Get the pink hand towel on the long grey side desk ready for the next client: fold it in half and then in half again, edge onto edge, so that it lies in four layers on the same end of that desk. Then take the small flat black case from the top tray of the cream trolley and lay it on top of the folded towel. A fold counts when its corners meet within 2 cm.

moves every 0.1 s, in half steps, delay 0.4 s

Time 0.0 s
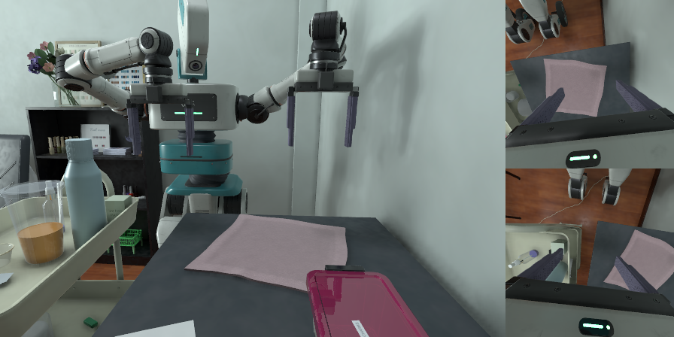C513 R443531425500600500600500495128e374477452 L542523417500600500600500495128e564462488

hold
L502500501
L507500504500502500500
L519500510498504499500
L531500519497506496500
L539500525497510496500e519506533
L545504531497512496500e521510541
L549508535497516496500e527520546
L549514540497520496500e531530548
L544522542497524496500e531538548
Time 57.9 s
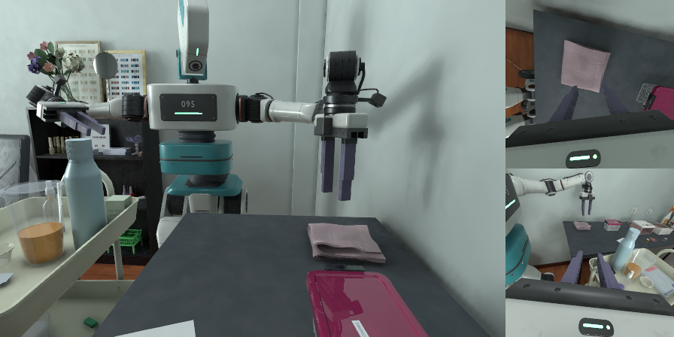C513 R386519452584537461458499409035e311507550 L547548392500600496531496405058e560506465

L506518492502464501505
L506518492500464500500
L506516494500464500506
L506516494502466501500
L506518492502466501506
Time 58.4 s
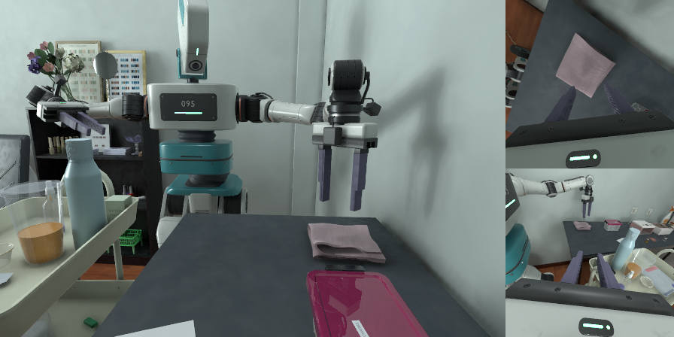C513 R386519452584537461458499409035e311507550 L548552390501600497561497421070e558508463

L506518492499464502500
L506516494499464502505
L507516495502464501500
L506516492502464501506
L506518492500466500500
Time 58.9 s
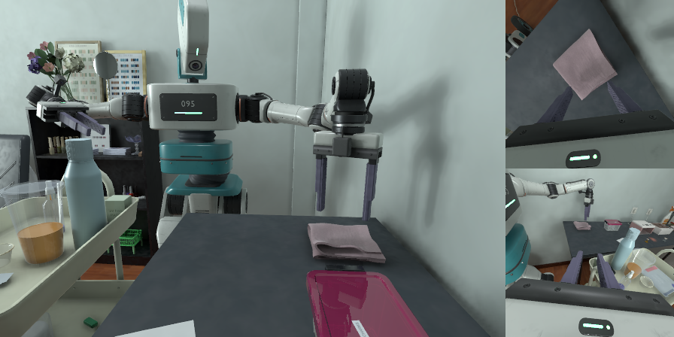C513 R386519452584537461458499409035e311507550 L550557388501600499584499446087e556509461

L506520494500468500500
L504534493500474500500
L502546492500484500500
L501546494
L500540496500498500503
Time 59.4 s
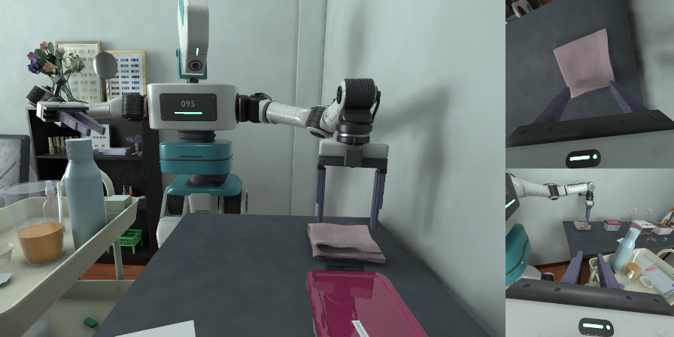C513 R386519452584537461458499409035e311507550 L552562386500600499597500478098e554511460

L500534496
L500530496
L499518497
hold
L500504500500500500497
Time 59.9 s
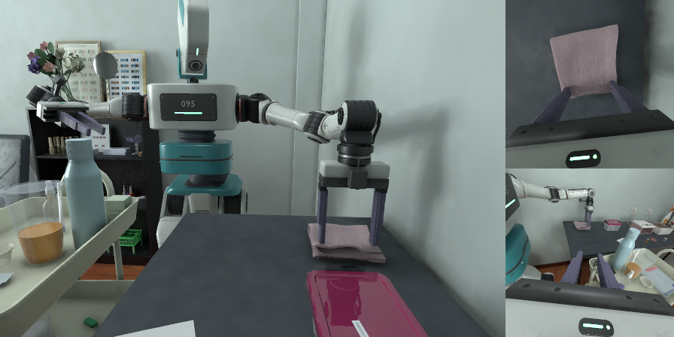C513 R386519452584537461458499409035e311507550 L552572385500600500600500491098e552515459

hold
hold
L500504500500500500509
hold
hold
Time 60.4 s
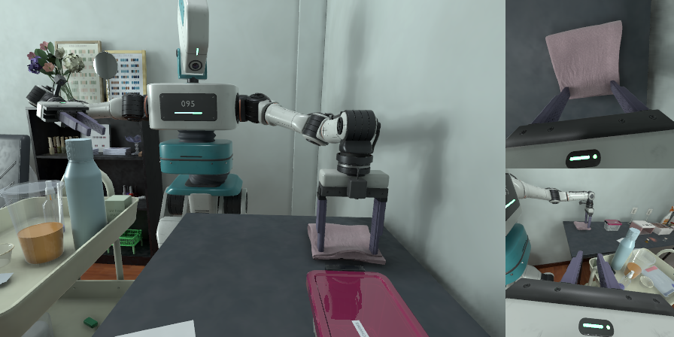C513 R386519452584537461458499409035e311507550 L552576384500600500600500492101e552517459

L499486502
L495466504
L488446509e512478504
L477432513e513472505
L454436523499502502500
L429448530497502501500
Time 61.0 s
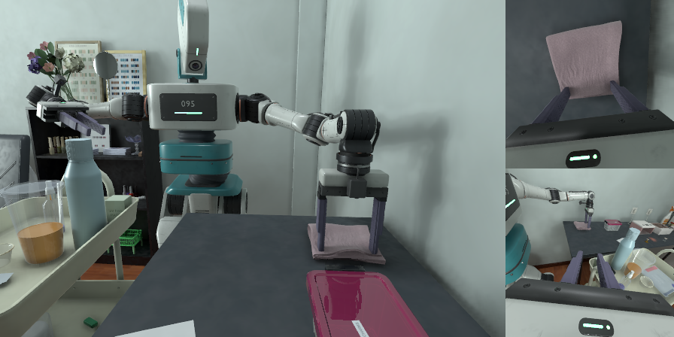C513 R386519452584537461458499409035e311507550 L552575384500600499600500492099e552516459

L415460536497500501500
L408466537497500501500e512490511
L404468539496502503500e512474507
L404468539495502502500e508466502
L404470539e497472494
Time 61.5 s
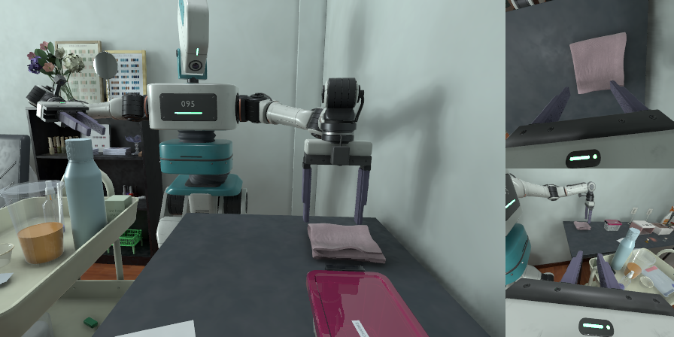C513 R386519452584537461458499409035e311507550 L542560389500600498600500491100e556513462

L402470538496500503500e489474487
L400474535496500503500e481474481
L399476532495502502500e475470475
L398480529495502502500e467470473
L395482526496500503500e458476468
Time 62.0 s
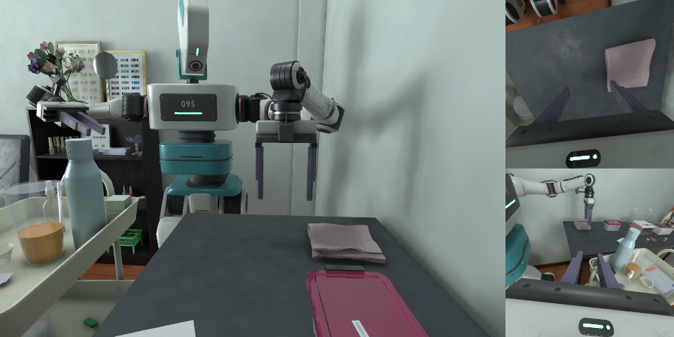C513 R386519452584537461458499409035e311507550 L517551400500600493599499490100e558507463

L396488521496500503500e446490462
L395492518495500502500e437492461
Re500498500 L393494517494500503500e435478465
L394494516494500503500e435470469
L393492513494502503500e429476471
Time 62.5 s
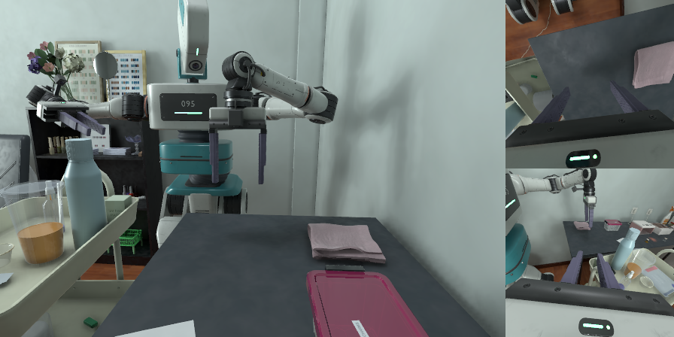C513 R386519452584537461458499409035e311507550 L486544409499599488599499490100e546499454

L394498511495502502496e419486473
L392496506496500503500
L391496505496500503490
L393498501497500505500
L393500497497500505494
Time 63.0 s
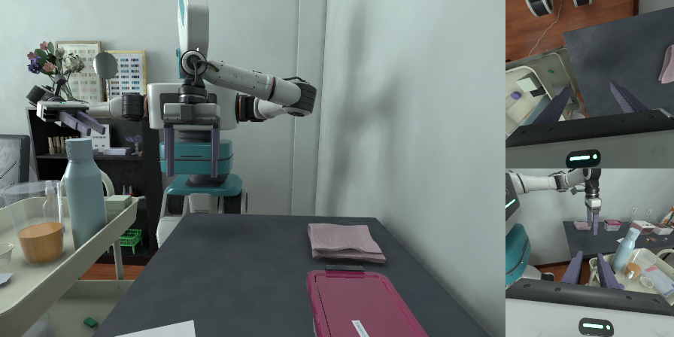C513 R386519452584537461458499409035e311507550 L457542414498598482599500489100e526493445

L392500494
L393500492500500504495
L403500491e413490514
L418498492499502506497
L439498495
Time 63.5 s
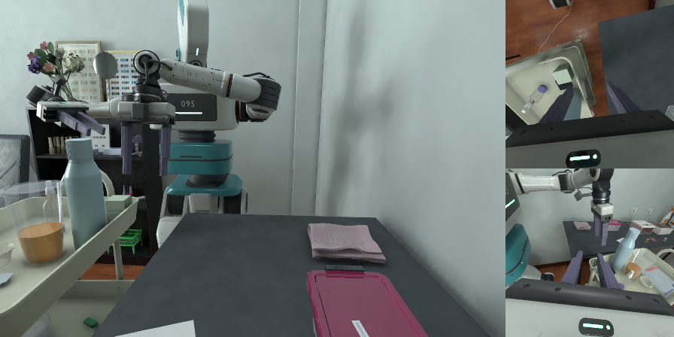C513 R386519452584537461458499409035e311507550 L428542414496598480599502490084e499492442

L459500496
L479500498
hold
hold
hold
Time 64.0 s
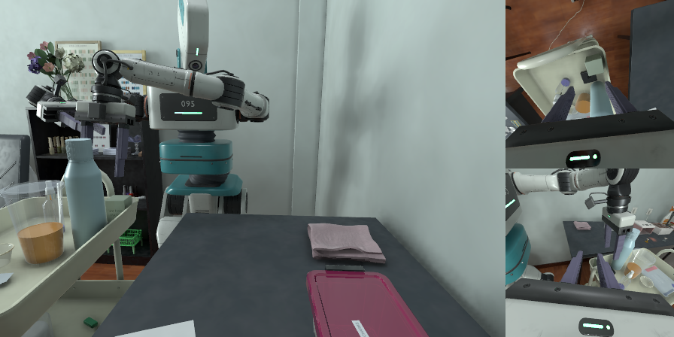C513 R386519452584537461458499409035e311507550 L405542413493598480599505489076e480491446

L503510486499500497500
L505524473498500495500
L505542466498500495500
L504556463498500495500
L503566474
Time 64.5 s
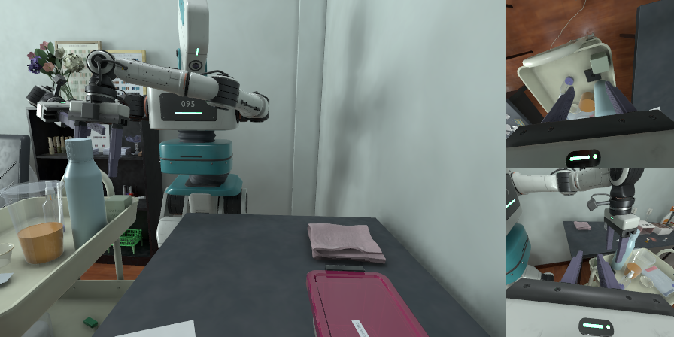C513 R386519452584537461458499409035e311507550 L404542412493598480599505489076e479491447

L500572491
L501570498
L500566500e502528496
L500552500
L500534500
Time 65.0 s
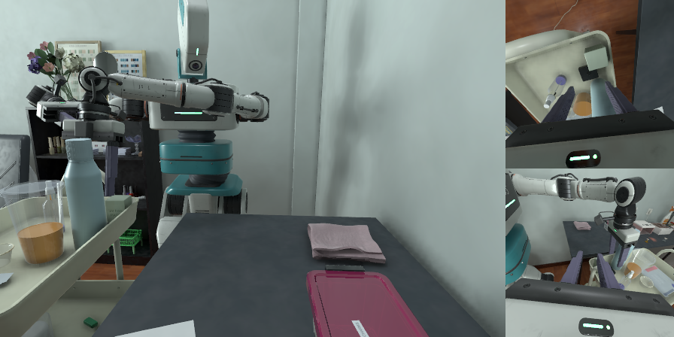C513 R386519452584537461458499409035e311507550 L405554405497598479599501489076e476496447

L502516501
hold
L500500500
hold
L498502499
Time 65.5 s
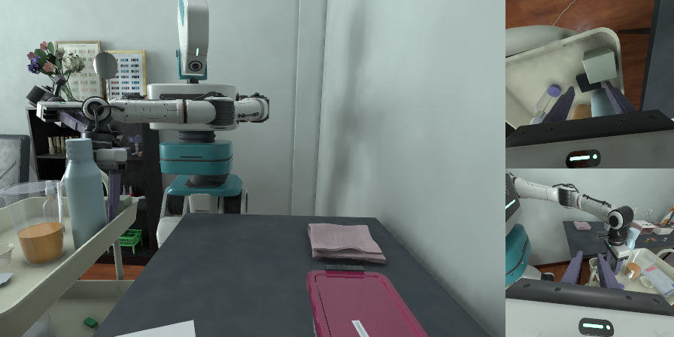C513 R386519452584537461458499409035e311507550 L405569405497598479599501489076e477504447

L497510501501500498500
L499522502
L500526500
L500522500
L499512502
L498504499
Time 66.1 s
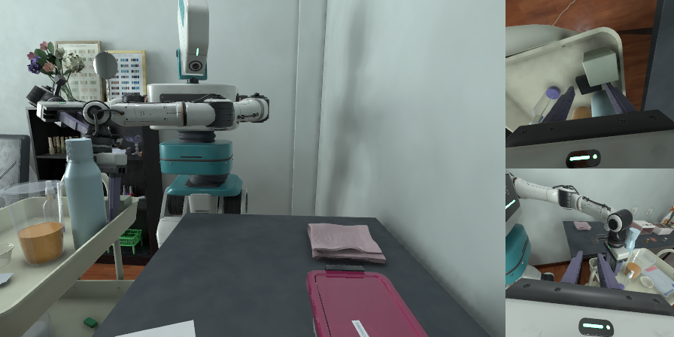C513 R386519452584537461458499409035e311507550 L405572405498598479599500489076e476505447

hold
L500500500500498500496
hold
hold
L500500500500500500496
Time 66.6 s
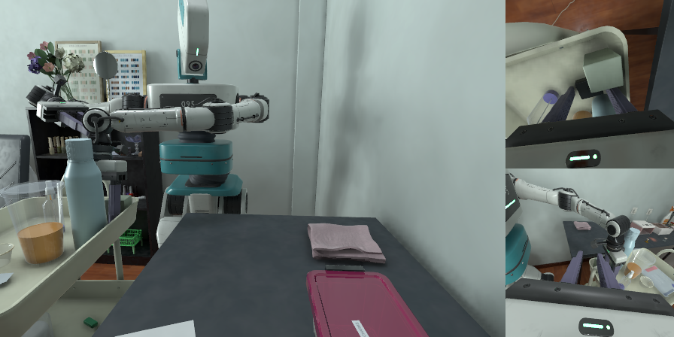C513 R386519452584537461458499409035e311507550 L404576405498598479599500489076e475507448

hold
L500500500500500500496
hold
L500500500500500500496
hold
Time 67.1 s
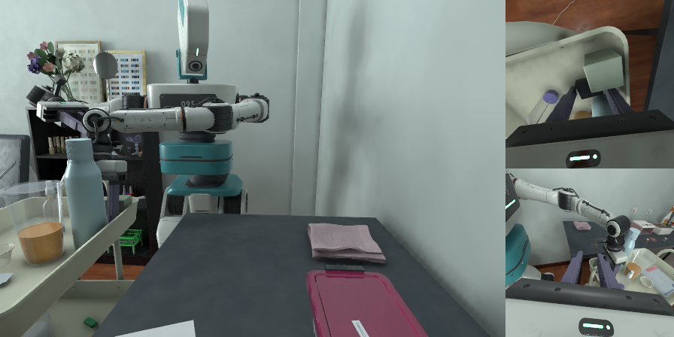C513 R386519452584537461458499409035e311507550 L404576405498598479599500490067e475507448

L500500500500500500496
hold
L500500500500500500496
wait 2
L500482500
L500464500500502500500
L500442500
L502430501
